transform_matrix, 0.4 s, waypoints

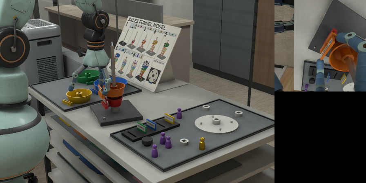R 298 55 899, -3 3 -100, 96 -29 -4, 104, tips 0 -93 138, 37 22 147, -38 22 147. Base. Camera -327 -1188 1389, 51 79 -34, 83 -55 -3
matrix: 0.294 0.955 -0.034 0.298 0.956 -0.293 0.030 0.055 0.019 -0.041 -0.999 0.899; gripper: 0.104; thumb: 0.000 -0.093 0.138; index: 0.037 0.022 0.147; middle: -0.038 0.022 0.147
base: 0.000 0.000 0.000

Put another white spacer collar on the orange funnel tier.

matrix: 0.311 0.950 -0.026 0.276 0.950 -0.310 0.032 0.034 0.022 -0.035 -0.999 0.921; gripper: 0.112; thumb: 0.000 -0.108 0.131; index: 0.038 0.021 0.147
